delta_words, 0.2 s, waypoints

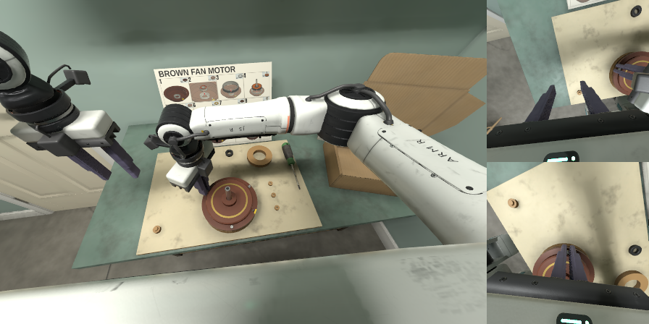R -122 461 230, 0 100 0, 38 0 93, 7. L -306 342 215, 0 100 0, 100 0 8, 60. Base. Camera 532, 0 81 59, 100 0 0

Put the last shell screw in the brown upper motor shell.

R down 3 close 7 B500500500
